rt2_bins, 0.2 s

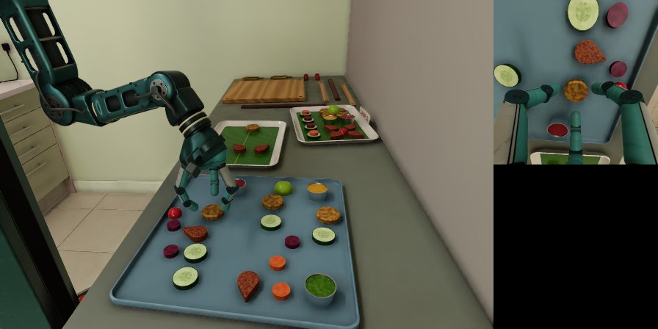R 377 -251 47, 0 0 -100, -59 81 0, 58, tips 0 -37 152, 32 19 153, -32 19 153. Base. Camera 287 -838 427, 25 85 -46, 95 -32 -6

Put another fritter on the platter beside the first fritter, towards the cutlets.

0 128 127 118 128 128 131 155 128 128 128 128 128 128 128 128 128 128 128 128
